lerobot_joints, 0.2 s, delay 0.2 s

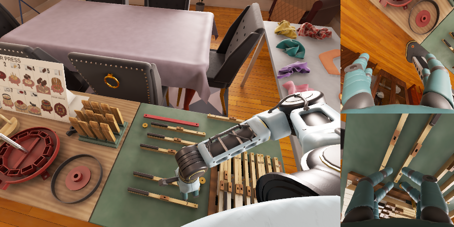R joints 51 53 -102 132 43 -77 97, 246 -148 91, -1 -1 -100, 99 -17 -1, 17, tips 19 -17 131, 19 17 131, -19 17 131, -19 -16 131. L joints 115 98 -100 124 -85 104 -64, 339 408 371, 0 0 -100, 0 -100 0, 112, tips 19 66 131, 19 -66 131, -19 -66 131, -19 66 131. Torso joints 837. Base. Camera 121 -30 729, 56 -25 -79, -41 -91 0
{"right_j1.pos": 51.2, "right_j2.pos": 52.5, "right_j3.pos": -101.8, "right_j4.pos": 131.6, "right_j5.pos": 43.1, "right_j6.pos": -77.1, "right_j7.pos": 97.0, "right_grip.pos": 15, "right_thumb_x.pos": 18.7, "right_thumb_y.pos": -16.6, "right_thumb_z.pos": 131.1, "right_index_x.pos": 18.6, "right_index_y.pos": 16.7, "right_index_z.pos": 131.0, "right_middle_x.pos": -18.6, "right_middle_y.pos": 16.9, "right_middle_z.pos": 131.0, "right_ring_x.pos": -18.6, "right_ring_y.pos": -16.4, "right_ring_z.pos": 131.0, "left_j1.pos": 114.7, "left_j2.pos": 98.4, "left_j3.pos": -99.8, "left_j4.pos": 123.7, "left_j5.pos": -84.8, "left_j6.pos": 104.3, "left_j7.pos": -63.8, "left_grip.pos": 100, "left_thumb_x.pos": 18.6, "left_thumb_y.pos": 66.1, "left_thumb_z.pos": 131.0, "left_index_x.pos": 18.6, "left_index_y.pos": -66.1, "left_index_z.pos": 131.0, "left_middle_x.pos": -18.6, "left_middle_y.pos": -66.1, "left_middle_z.pos": 131.0, "left_ring_x.pos": -18.6, "left_ring_y.pos": 66.1, "left_ring_z.pos": 131.0, "t1.pos": 836.5, "forward.pos": 0.0, "left.pos": 0.0, "turn_left.pos": 0.0}

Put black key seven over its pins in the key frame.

{"right_j1.pos": 45.5, "right_j2.pos": 36.6, "right_j3.pos": -97.0, "right_j4.pos": 121.5, "right_j5.pos": 41.5, "right_j6.pos": -82.3, "right_j7.pos": 125.3, "right_grip.pos": 15, "right_thumb_x.pos": 18.8, "right_thumb_y.pos": -16.1, "right_thumb_z.pos": 130.6, "right_index_x.pos": 18.6, "right_index_y.pos": 15.8, "right_index_z.pos": 130.8, "right_middle_x.pos": -18.6, "right_middle_y.pos": 17.0, "right_middle_z.pos": 131.2, "right_ring_x.pos": -18.6, "right_ring_y.pos": -16.1, "right_ring_z.pos": 131.0, "left_j1.pos": 114.8, "left_j2.pos": 98.5, "left_j3.pos": -99.7, "left_j4.pos": 123.7, "left_j5.pos": -84.7, "left_j6.pos": 104.3, "left_j7.pos": -63.8, "left_grip.pos": 100, "left_thumb_x.pos": 18.6, "left_thumb_y.pos": 66.1, "left_thumb_z.pos": 131.0, "left_index_x.pos": 18.6, "left_index_y.pos": -66.1, "left_index_z.pos": 131.0, "left_middle_x.pos": -18.6, "left_middle_y.pos": -66.1, "left_middle_z.pos": 131.0, "left_ring_x.pos": -18.6, "left_ring_y.pos": 66.2, "left_ring_z.pos": 131.0, "t1.pos": 836.3, "forward.pos": 0.0, "left.pos": 0.1, "turn_left.pos": 0.0}
